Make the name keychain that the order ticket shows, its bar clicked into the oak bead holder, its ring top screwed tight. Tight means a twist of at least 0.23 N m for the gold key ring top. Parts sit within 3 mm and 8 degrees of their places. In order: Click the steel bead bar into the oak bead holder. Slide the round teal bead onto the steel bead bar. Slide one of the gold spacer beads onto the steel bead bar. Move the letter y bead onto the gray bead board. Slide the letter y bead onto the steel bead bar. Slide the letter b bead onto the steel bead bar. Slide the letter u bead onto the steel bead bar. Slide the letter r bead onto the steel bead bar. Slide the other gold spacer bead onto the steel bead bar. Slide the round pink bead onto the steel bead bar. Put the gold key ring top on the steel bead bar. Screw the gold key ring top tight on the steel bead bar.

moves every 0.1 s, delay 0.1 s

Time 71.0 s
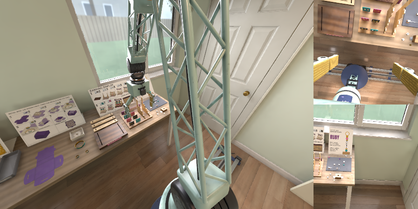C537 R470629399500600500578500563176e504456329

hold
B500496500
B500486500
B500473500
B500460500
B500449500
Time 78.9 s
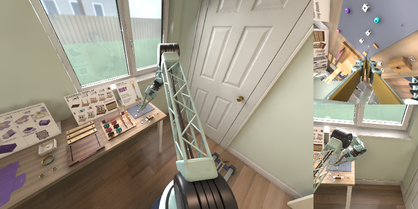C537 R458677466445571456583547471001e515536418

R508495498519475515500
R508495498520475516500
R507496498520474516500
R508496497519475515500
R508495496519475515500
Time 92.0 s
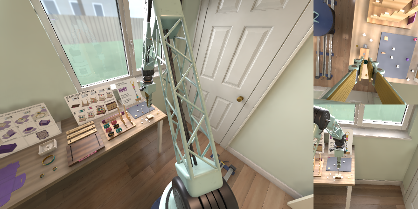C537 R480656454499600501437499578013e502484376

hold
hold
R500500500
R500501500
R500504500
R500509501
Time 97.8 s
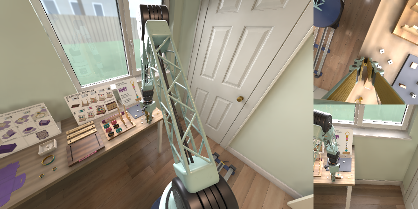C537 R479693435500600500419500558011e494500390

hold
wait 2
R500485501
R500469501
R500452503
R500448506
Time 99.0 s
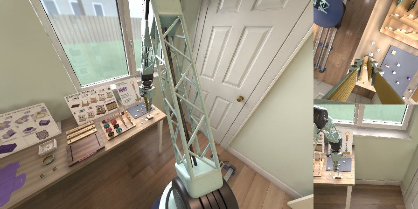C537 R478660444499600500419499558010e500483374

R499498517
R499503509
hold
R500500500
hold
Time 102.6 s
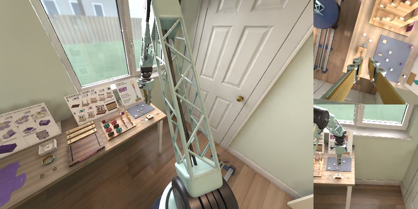C537 R476650460500600500427499568020e501485377

R488510548500519500500
R489514545501520500500
R490515543502520500500
R490515542502520500500
R490515541502520501500
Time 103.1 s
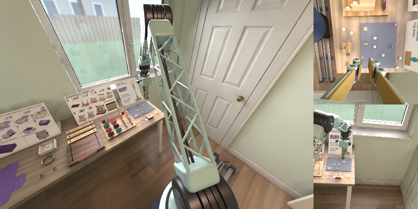C537 R470654483501600498453502588020e497501392

R490515541502520501500
R490514541502519500500
R490515541502519500500
R490518542503520500500
R490519542503520501500
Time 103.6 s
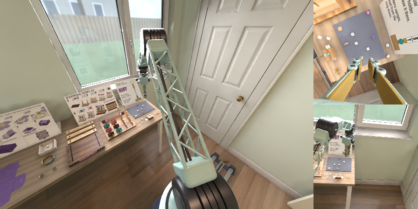C537 R465660504501600497487503599020e494521405

R489523544502520501500
R490528544502519500500
R490535540502518500500
R491540534503516500500
R495539523503512501500
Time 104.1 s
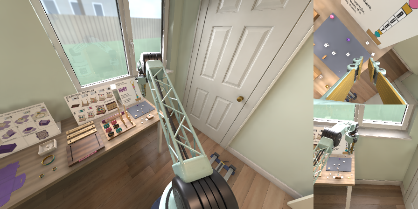C537 R459672525501600497521502598020e490551419

R497533512503507501500
R500518505
R500508502
hold
hold
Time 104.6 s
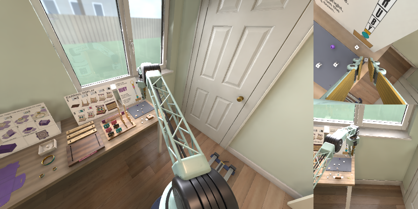C537 R458685531500600499532501595020e489566423

R500506501501499500500
R500512501501497500500
R500517500
R500514500
R500508500
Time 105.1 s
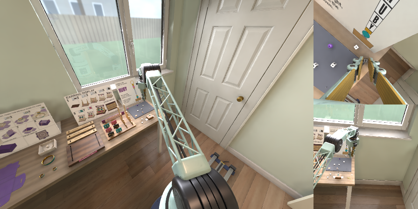C537 R458689531500600500530500595020e489567424

hold
hold
R500500500500500500480
hold
hold
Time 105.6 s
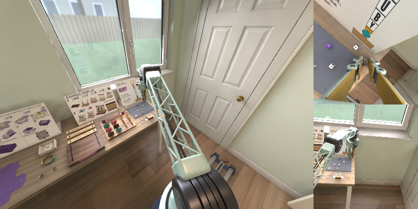C537 R458691531500600500530500595020e489568424

hold
hold
hold
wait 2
R501489499
R502478496
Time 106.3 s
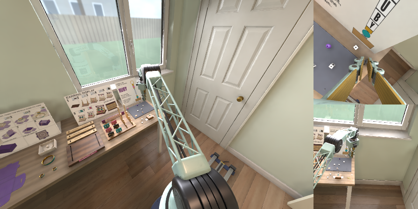C537 R458691531500600500530500595012e489568424

R506472486
R511478476
R517488464
R520493456
R522499451
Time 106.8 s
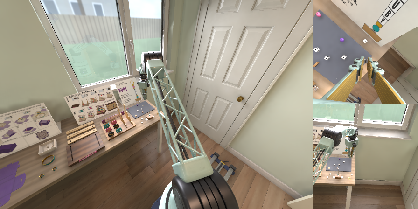C537 R463681520500600502530498595012e491547418

R522503451
R519509456
R516514464496500499500
R510517478
R505518489
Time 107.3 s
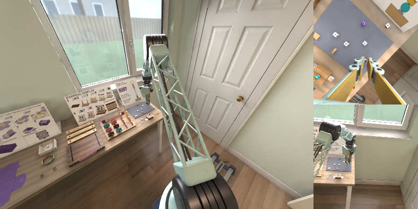C537 R474685498499600502530499595012e497525409

R501512497
hold
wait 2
R500500500
hold
hold
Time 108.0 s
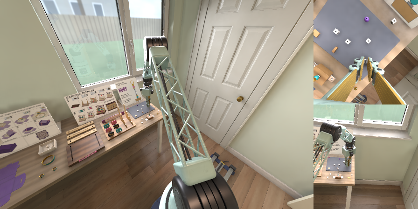C537 R474689496500600500530500595012e497527410

hold
R500500500500500500514
hold
hold
hold
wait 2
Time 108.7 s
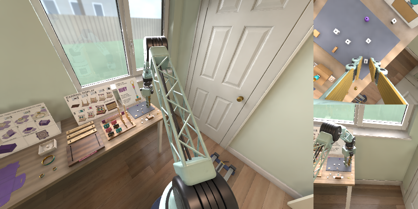C537 R474689496500600500530500595026e497527410

hold
hold
R500500501
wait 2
R500499499498500494500
R500498499497500489500
R498498500496500485500
R499498500495500485500
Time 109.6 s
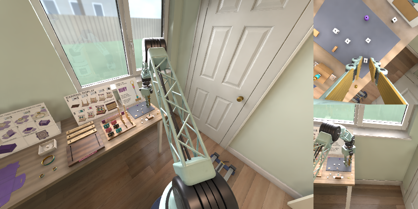C537 R474688496507600497530501595026e494529410

R499499500495500484500
R499499500495500484500
R499499500496500484500
R499500500496500484500
R499500500496500484500
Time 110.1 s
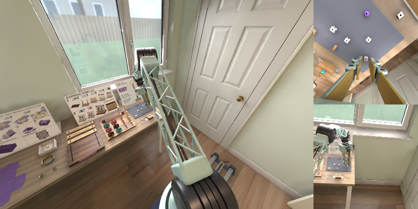C537 R474687496531595489530501595026e481542413

R498501500495500483500
R499501500495500483500
R499501500495500483500
R500500500495500484500
R500501500495499484500
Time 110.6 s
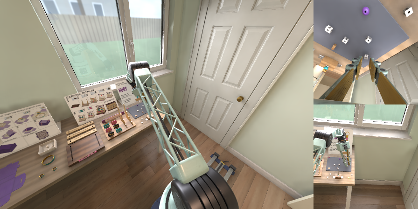C537 R473687497553583482531501595026e470563416

R501501499497499489500
hold
R501499499
hold
hold
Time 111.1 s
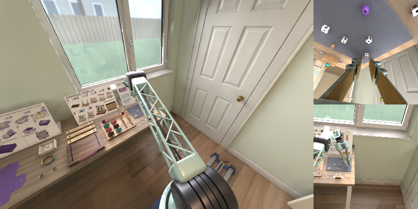C537 R473687497564574479531500595026e465576417

hold
R501505500500501499500
R502510499
hold
R501503500
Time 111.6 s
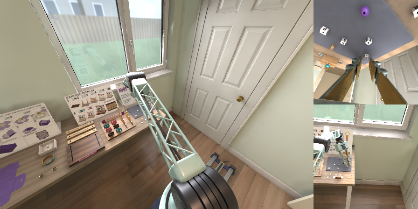C537 R473689496565573478532500595026e464579417

hold
hold
R500500500500500500474
hold
hold
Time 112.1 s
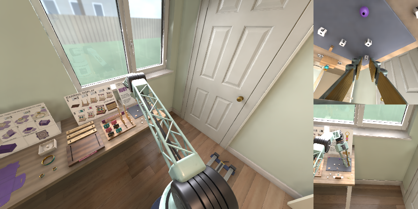C537 R474689497565573478532500595026e464580417

hold
hold
hold
hold
hold
R500486500
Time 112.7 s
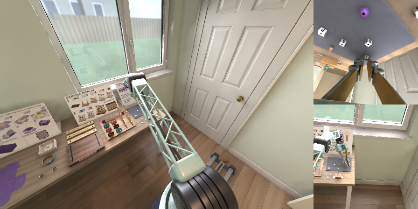C537 R474689496565573478532500595012e464580417

R501470499498499503500
R503457497491496514500
R506455494484494524500
R508459490481493532500
R508465486482492534500
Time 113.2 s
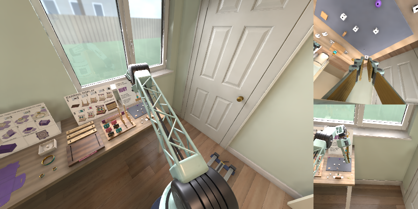C537 R475673495552581473521519596012e471563416

R509472482484491535500
R508477479487490536500
R508483475489489537500
R508487473491489538500
R507491471494490538500
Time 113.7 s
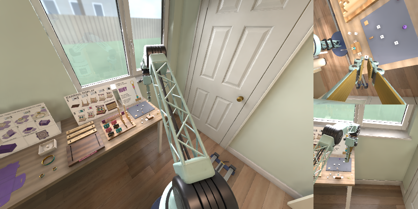C537 R479661484507591458482542589012e496538415

R507493469496490538500
R507496466499490538500
R508498464501491537500
R507500462503493535500
R507502463504494532500
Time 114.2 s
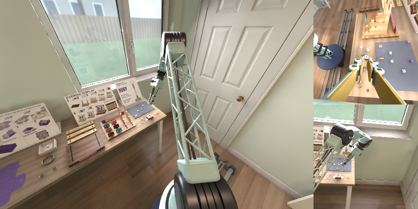C537 R483658467461579453444519580012e520523411

R505509471503496521500
R503513482501498511500
R500510492
hold
hold
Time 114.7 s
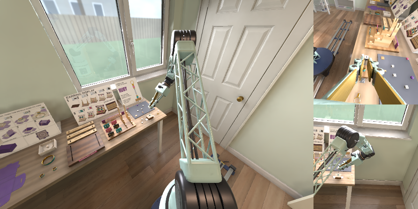C537 R484662456443568454437500578012e533521411

R500501500500500500500
R500501500
R500502500
R500503500
hold
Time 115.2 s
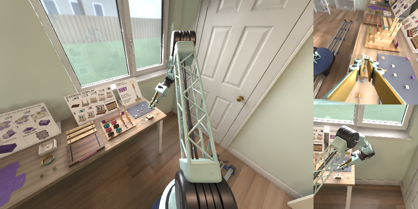C537 R484663456443568454437500578012e533521411

hold
R500502500
R500505501
R500506500
R500506500
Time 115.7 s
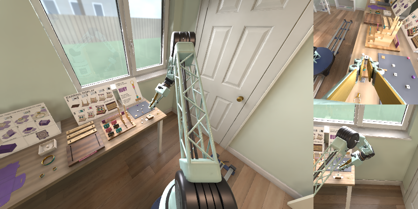C537 R484664456443568454437500578012e533522412

R500506500500500500500
R500506500
hold
R500501500
hold
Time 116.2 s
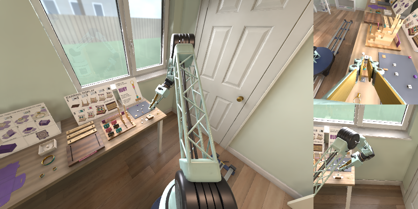C537 R484667456443568454437500578012e533525413

hold
R500509500
R500520500
R500530500
R500532500
R500529500
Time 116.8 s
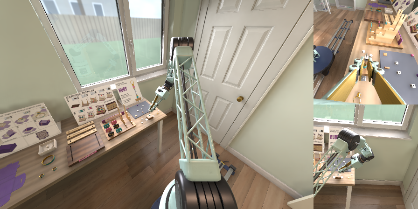C537 R485674456443568453437501578012e533530416

R500524500
R501513500
hold
hold
R500500500501500499500
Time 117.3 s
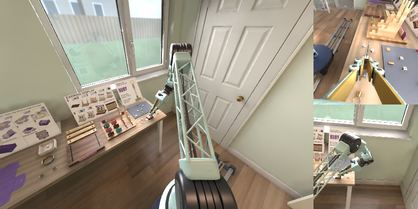C537 R485684456443567454437500578012e533536419

hold
hold
R500500500500500500514
hold
hold
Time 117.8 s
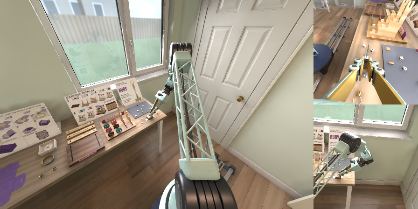C537 R485684456443568454437500578012e533535419

hold
hold
hold
R500485500
R500469500
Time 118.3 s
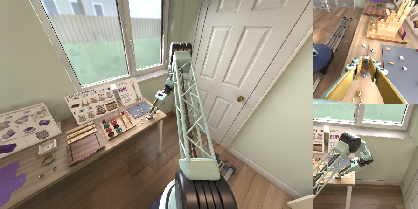C537 R485683456443568454437500578026e533535419

R500453500
R499450500
R496456496499499501500
R492469492499499501500
R486487486503497499500
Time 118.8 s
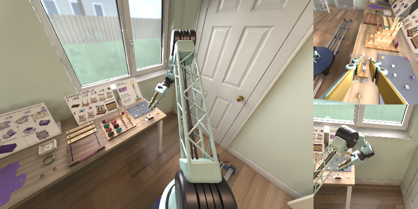C537 R484661455443569455437499578026e532521411

R481498481508495497500
R480505480512492494500
R482509482514491492500
R484510484515490491500
R485511485516489491500
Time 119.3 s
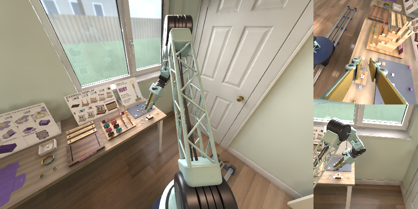C537 R475662446454580462429491570026e523507401

R487511487516489490500
R487511487515489490500
R488513488514489489500
R488514488514488489500
R488516488514488488500
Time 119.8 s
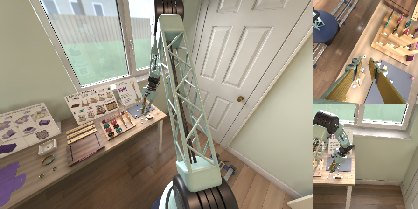C537 R468669439473594478415487551026e508496390

R489517489513488487500
R489520490512488487500
R491523491512488488500
R493527493509491490500
R495526496506494492500
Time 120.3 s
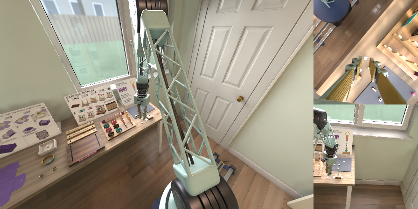C537 R463679434494600496405496530026e491493382

R498518499504497495500
hold
hold
hold
R500508500
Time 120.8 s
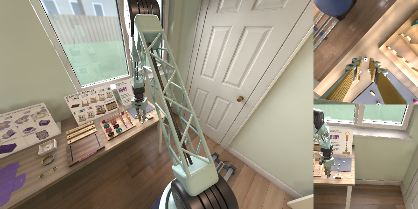C537 R462685433500600500403500526026e484496382

R501516501499501500500
R500520501
R500516500
R500509500
hold
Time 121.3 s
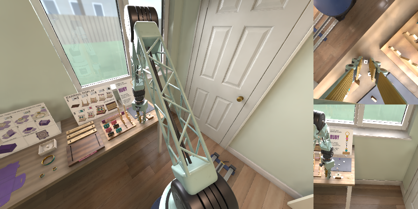C537 R462692434500600499404501527026e483501387

hold
R500500500500500500474
hold
hold
hold
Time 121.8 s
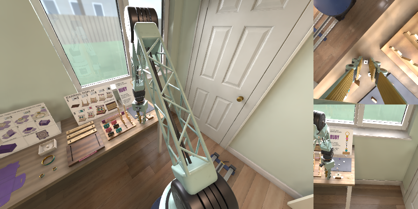C537 R462693434500600499404500527021e482502387

hold
hold
hold
hold
R500487500
R501472500500501500500
